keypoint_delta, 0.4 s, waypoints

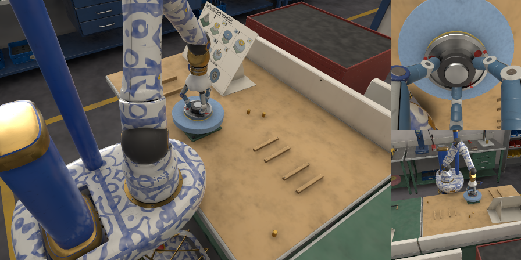R 10 652 799, 0 100 0, 98 0 -21, 52, tips 0 -35 147, 31 18 147, -26 17 146. Base. Camera 759, 0 70 72, 100 0 0

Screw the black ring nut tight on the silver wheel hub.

R498500500526500521474500479t500513496i484488494m513491495 B500500500
